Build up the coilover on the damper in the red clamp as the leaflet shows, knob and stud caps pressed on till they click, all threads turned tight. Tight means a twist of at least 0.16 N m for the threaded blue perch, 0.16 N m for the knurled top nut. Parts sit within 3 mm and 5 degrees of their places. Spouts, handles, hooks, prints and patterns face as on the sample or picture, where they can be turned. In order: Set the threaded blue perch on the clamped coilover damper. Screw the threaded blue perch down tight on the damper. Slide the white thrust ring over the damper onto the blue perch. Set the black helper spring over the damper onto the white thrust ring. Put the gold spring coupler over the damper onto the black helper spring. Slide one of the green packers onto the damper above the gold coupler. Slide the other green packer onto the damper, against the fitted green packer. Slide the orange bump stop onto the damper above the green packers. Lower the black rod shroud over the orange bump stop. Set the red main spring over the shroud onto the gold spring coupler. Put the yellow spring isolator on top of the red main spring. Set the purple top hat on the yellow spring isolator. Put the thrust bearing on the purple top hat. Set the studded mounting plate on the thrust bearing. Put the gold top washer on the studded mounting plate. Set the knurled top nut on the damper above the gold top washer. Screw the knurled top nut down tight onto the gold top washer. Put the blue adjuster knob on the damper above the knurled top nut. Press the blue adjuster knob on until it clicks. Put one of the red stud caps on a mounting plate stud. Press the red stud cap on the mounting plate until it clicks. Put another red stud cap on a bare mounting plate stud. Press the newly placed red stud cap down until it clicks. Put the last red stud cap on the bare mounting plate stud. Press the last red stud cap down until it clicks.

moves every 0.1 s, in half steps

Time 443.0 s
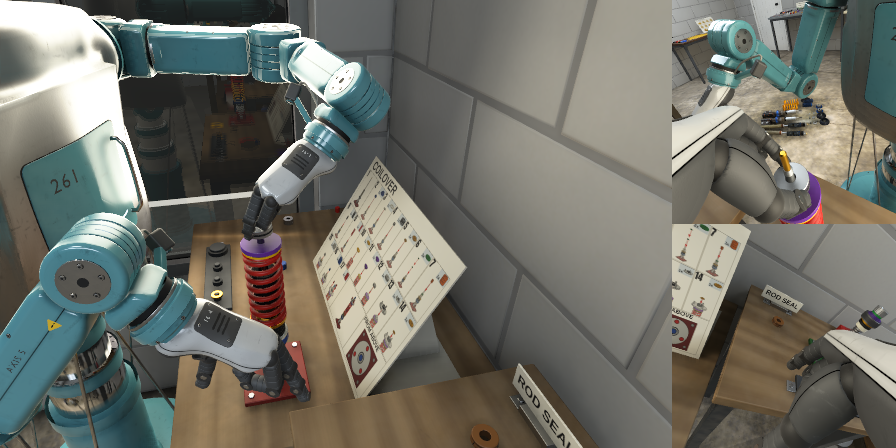C531 R476601332502599514599500484072t515488623i516605624m506544574e399602315 L472578383456588519539500592019t516477624i515431626m507455563e472534458

L500522500t500488497i502513497e500512498
L500512500t500496499i500504499e500506500
Lt501500500i500499500e500502500
Lt501501500i500498500
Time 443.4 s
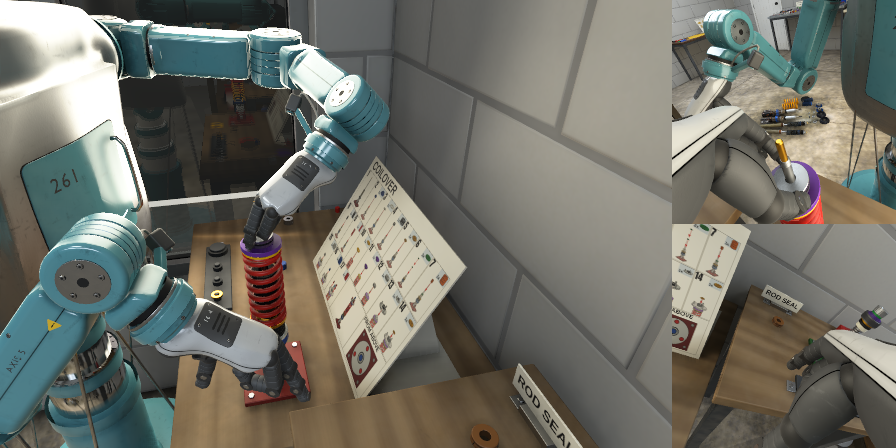C531 R476601332502599514599500484072t515488623i516605624m506544574e399602315 L472582383456588519539500592021t515478624i515430625m507455563e472535458

Lt501502500i500498500
Lt500502500i500498500
Lt500505500i500494500m500501502
Lm500501505
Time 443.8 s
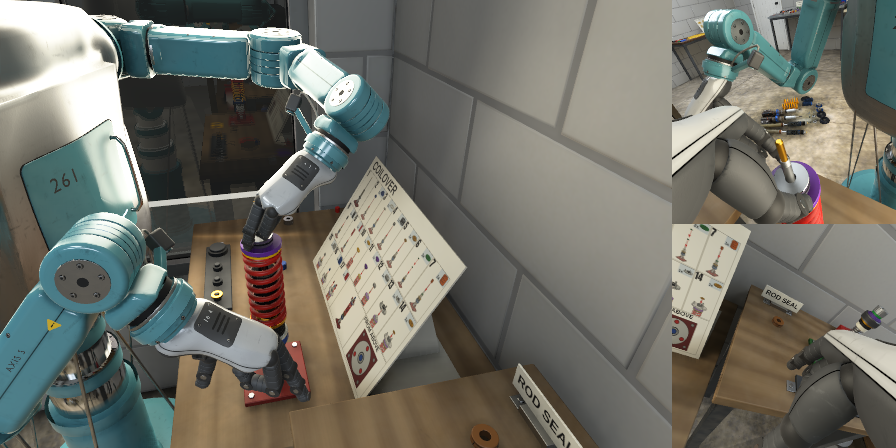C531 R476601332502599514599500484072t515488623i516605624m506544574e399601315 L472582383456588519539500592027t516482624i515424626m507455564e472536458

Li500497500m500501506
Lm500500506
Lt499500500m500500506
Lm500500505
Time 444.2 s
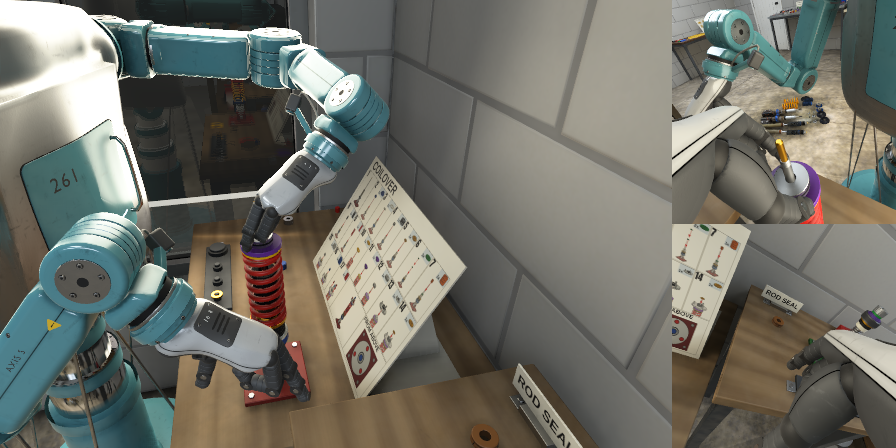C531 R476601332502599514599500484072t515488623i516605624m506544574e399601315 L472582383456588519539500592029t515484624i515423626m507456572e472535458

hold
hold
L510478497
L521456492
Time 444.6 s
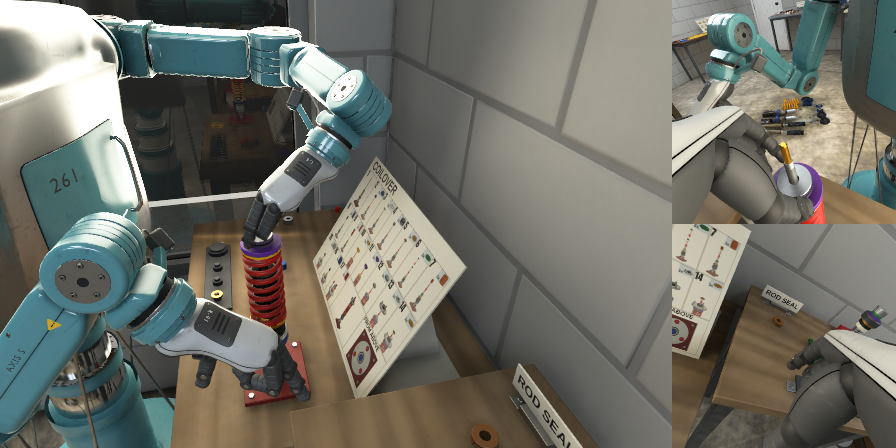C531 R476601332502599514599500484072t515488623i516605624m506544574e399601315 L473579383456588519539500592029t515483624i515423626m507456574e472535457

L533436488
L537424488500496500500i500501500m500500501e497458472
L538412498498486496500t501495499i501506499m500501500e498450498
L535406510497478492500t500498500i500502500e497446525
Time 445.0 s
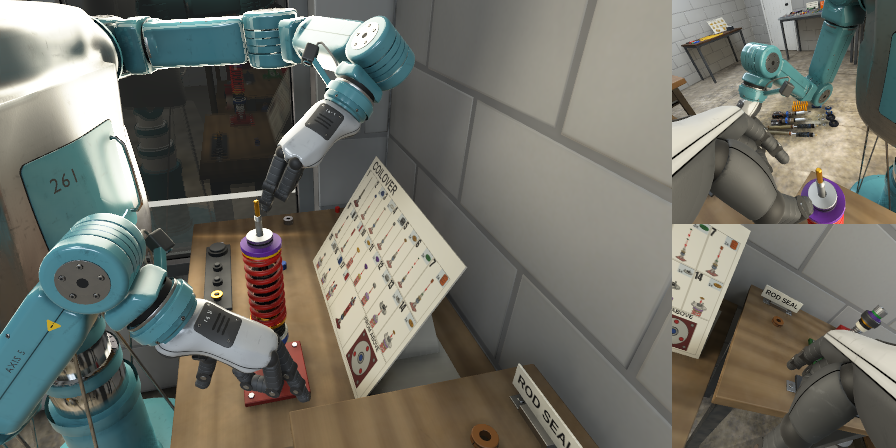C531 R476601332502599514599500484072t515488623i516605624m506544574e399601315 L481563381457589515533500595025t515481624i515426625m507457574e472527453

L535402522497470490500e495444545
L533400526497466490500m500500501e490442553
L533402526499464490500e484442552
L531408529499462490500e485446546
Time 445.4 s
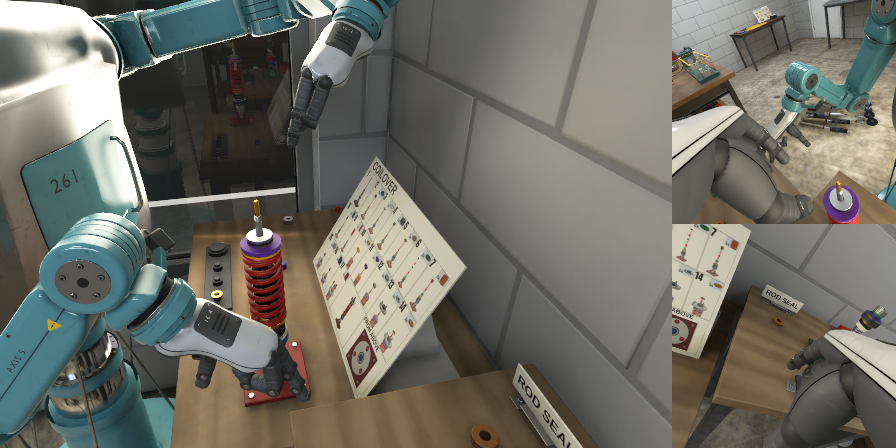C531 R476601332502599514599500484072t515488623i516605624m506544574e399602315 L487545386460592505512500599026t515482624i515425626m507457574e470515463

L530418533499462488500e482452550
L529432539501464490500e478458551
L527450545501464492500e476466555
L526468549501462492500e475472561
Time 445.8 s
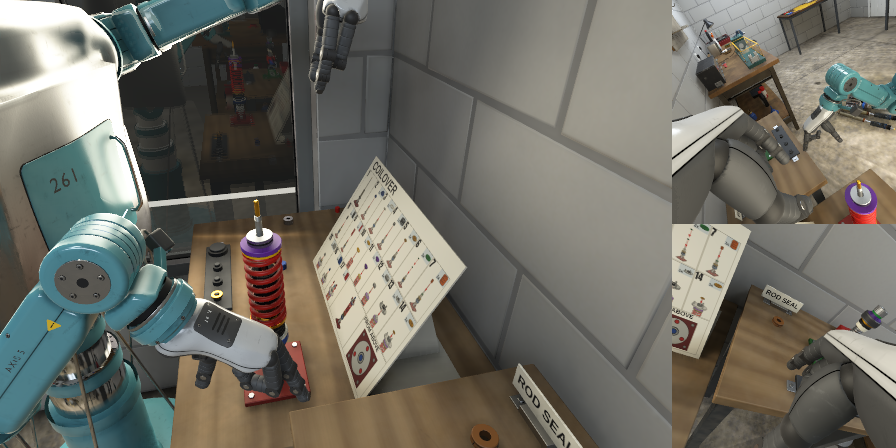C531 R476601332502599514599500484072t515488623i516605624m506544574e398601315 L494529394468595494481500598026t515482624i515425626m507457575e466505473

L523488558503462492500
L521502564503462492500
L520522570503462494500
L519536576503464494500
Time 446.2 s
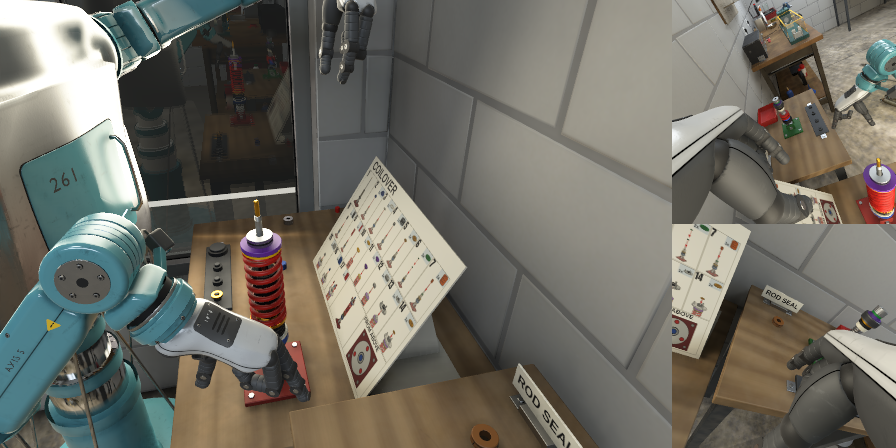C531 R476601332502599514599500485072t515488623i516605624m506544574e398601315 L499531408476596488454500589026t515482624i515425626m507457575e459504488

L515550583503464494500e459514579
L516558587504462496500e452516578
L516562587504462496500
L516564585504462496500
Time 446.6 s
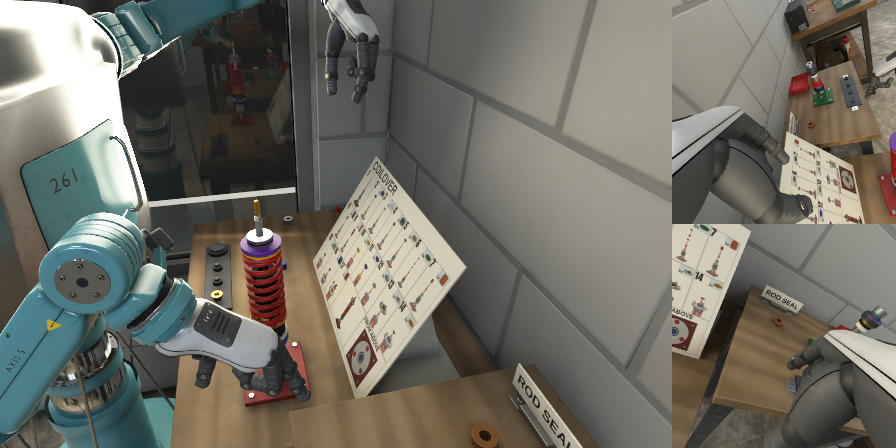C531 R476601332502599514599500485072t515488623i516605624m506544574e399602315 L502542424483597485434500575026t515482624i515425626m507457575e450507505

L514564585504462498500
L514562585506462497500
L516562587506462497500
L516562585506462497500e458524539
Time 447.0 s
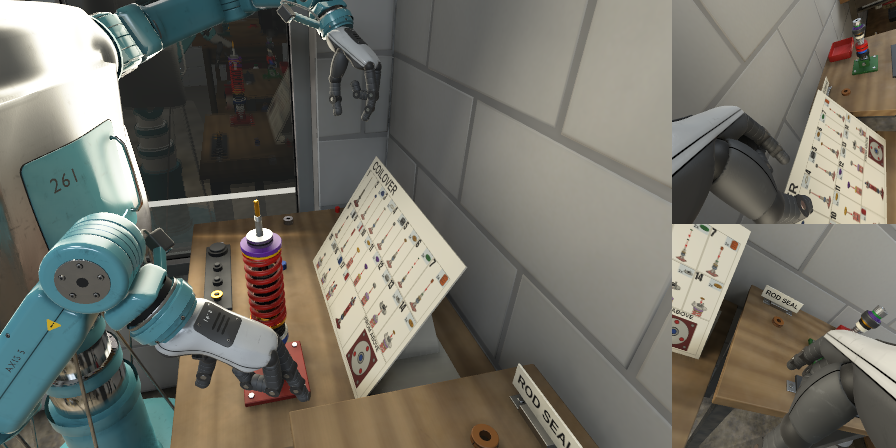C531 R476601332502599514599500484072t515488623i516605624m506544574e399601315 L506557444490598484414500551026t515482624i515425626m507457575e441514516

L516564585506464497500e461522533
L516562585506464497500
L516564585506462497500
L516562585506462497500
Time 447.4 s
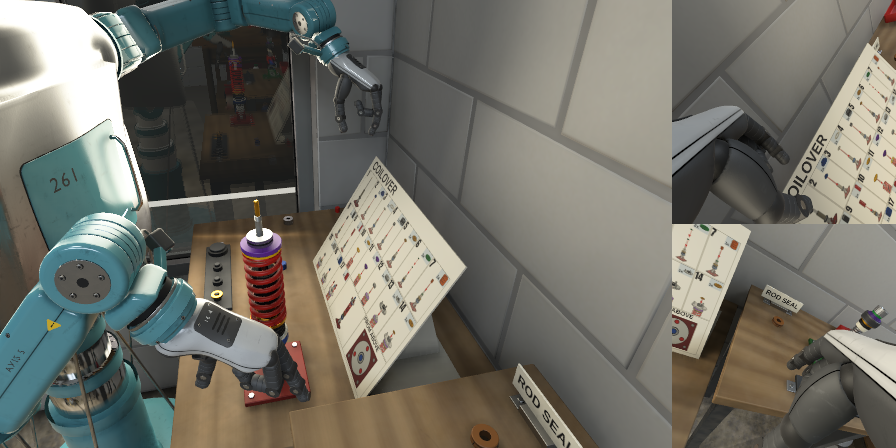C531 R476601332502599514599500484072t515488623i516605624m506544574e398601315 L510570462496599485403500526026t515482624i515425626m507457575e433520522

L516562585506462499500
L516562585508462499500
L516562585508462499500
L516562585506462499500
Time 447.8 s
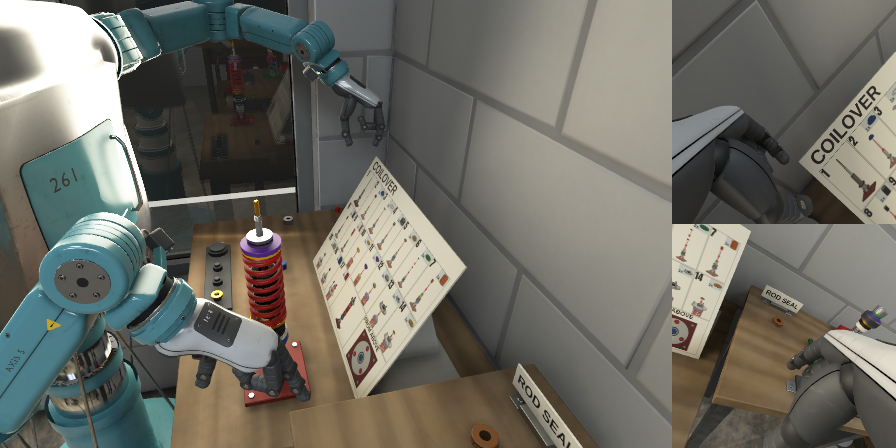C531 R476601332502599514599500484072t515488623i516605624m506544574e398601315 L514583480500599489400500498026t515482624i515425626m507457575e429525525

L516562585506462501500e494510505
L518564585506462501500e506508497
L517562583506462501500e513506494
L515564583506462501500e517510492
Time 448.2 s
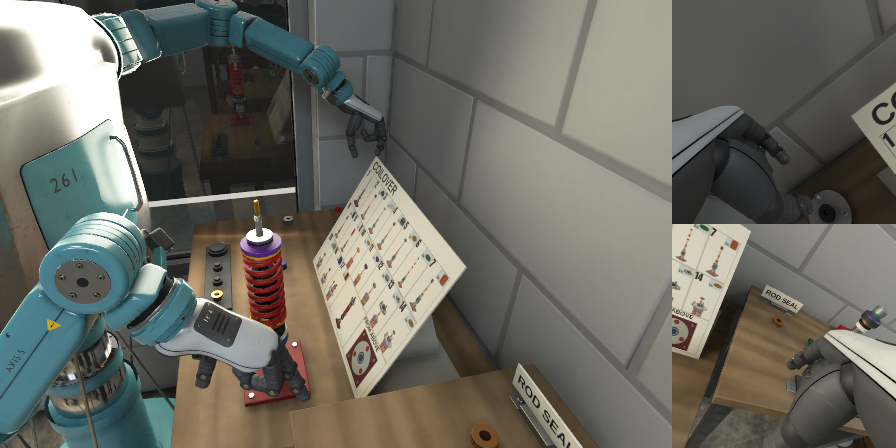C531 R476601332502599514599500484072t515488623i516605624m506544574e399601315 L517597498501600494404499470026t515482624i515425626m507457575e429527525

L515566581506462499500e517516492
L512576573504462500500e519526490
L506588556498466498500
L498600534493472495500
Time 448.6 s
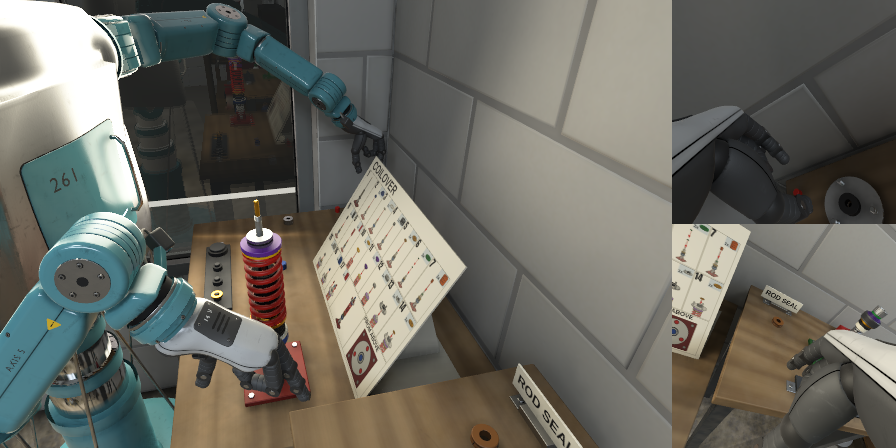C531 R476601332502599514599500484072t515488623i516605624m506544574e399601315 L519614512503600494415500447026t515482624i515425626m507457575e434532523

L491602513489478491500
L488598499489482491500
L487576495489486493500
L491552495493492493500
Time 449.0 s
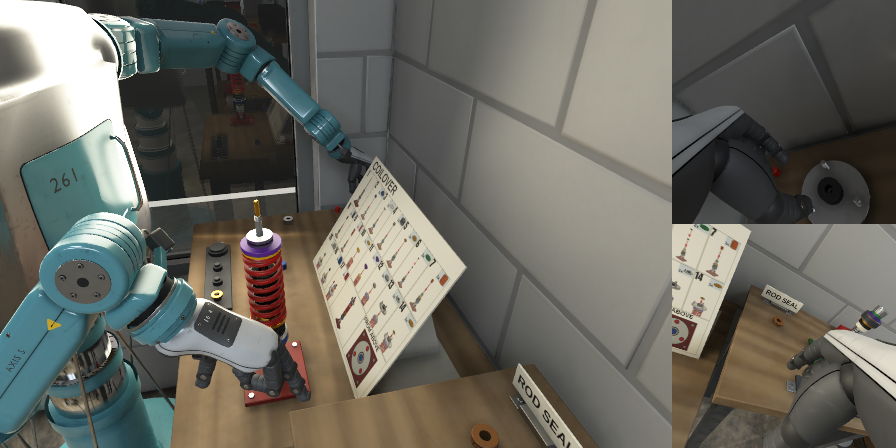C531 R476601332502599514599500484072t515488623i516605624m506544574e399601315 L517632512510599487422499437026t515482624i515425626m507457575e437540520

L496526498
hold
hold
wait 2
L508518495
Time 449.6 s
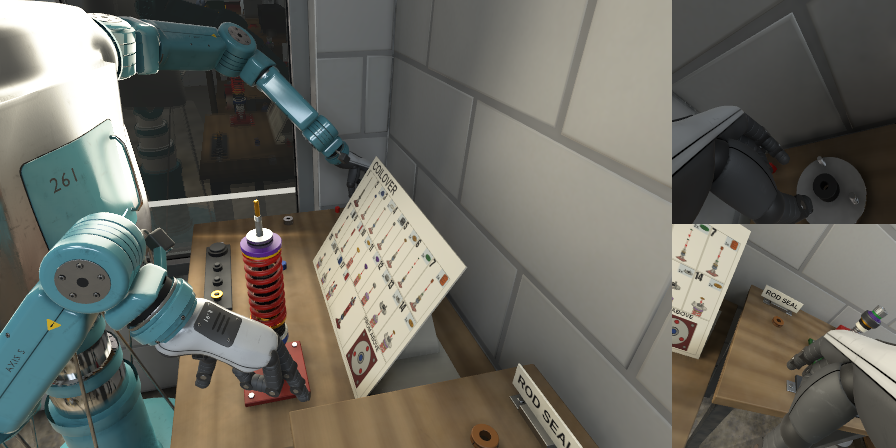C531 R476601332502599514599500484072t515488623i516605624m506544574e399601315 L517634512511599487423500437026t515482624i515425626m507457575e437542520

L513538490
L515548488e531524472
L513546490
L509540495
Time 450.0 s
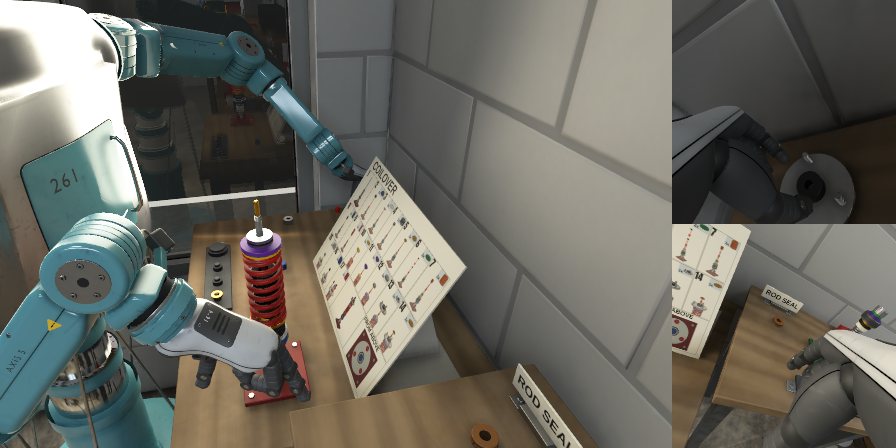C531 R476601332502599514599500484072t515488623i516605624m506544574e399602315 L520643510511599487423500437026t515482624i515425626m507457575e443547515

L506536495
L504532496
L502528496
L502516500500498500500
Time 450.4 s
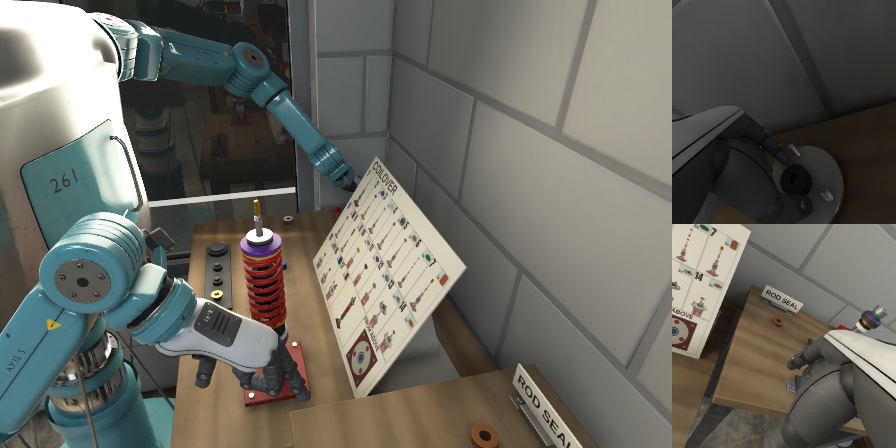C531 R476601332502599514599500484072t515488623i516605624m506544574e399602315 L521650509511599487423500437026t515482624i515425626m507457575e445552511

L500506500
hold
Lt500497500i500504500
Lt500495500i500506500
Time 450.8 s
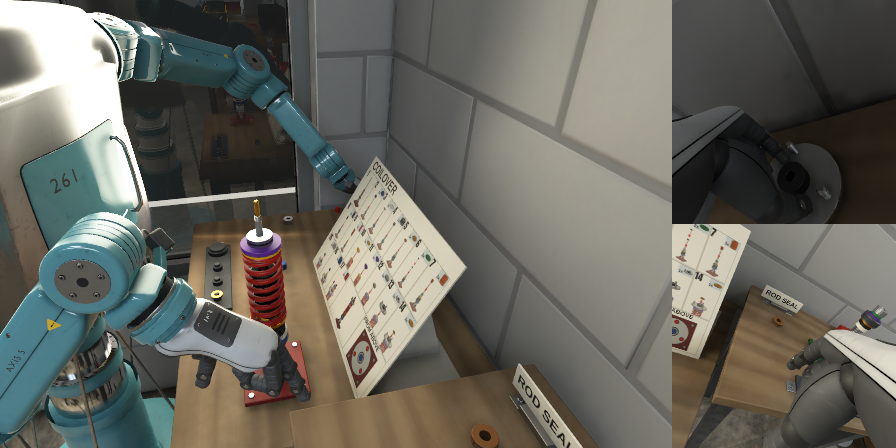C531 R476601332502599514599500484072t515488623i516605624m506544574e399602315 L521651509511599487423500436025t515481624i515426626m507457575e446553510

Lt500495500i500506500
Lt500495500i500506500
Lt500496500i500506500
Lt500496500i500502500
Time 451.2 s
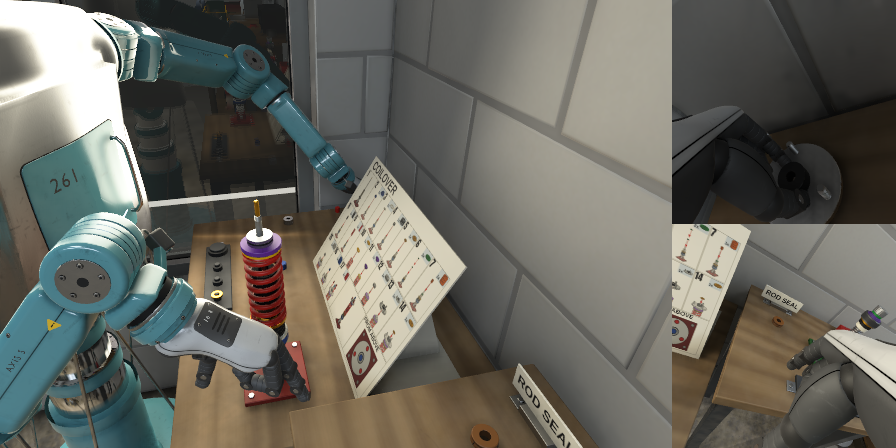C531 R476601332502599514599500484072t515488623i516605624m506544574e399602315 L521651509511599487423500436017t515476625i515432626m507457575e446553511

Lt500496499i501507498m500500499
Lt501486496i502516495m500500497
Lt502477493i504524492
Lt502474491i504526490m500500497
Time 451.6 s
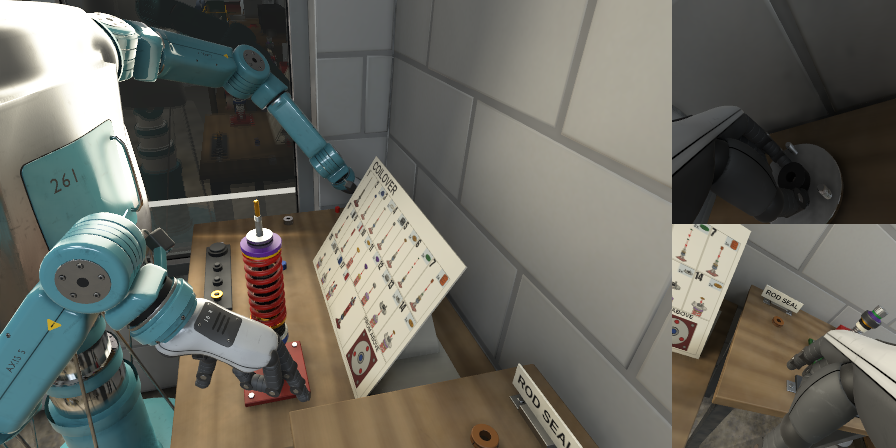C531 R476601332502599514599500484072t515488623i516605624m506544574e399602315 L521651509511599487423500436014t515474624i515434625m507457572e446553511

Lt502474492m500500497
Lm500500497
Lm500500497
Lt502474491m500500497
hold
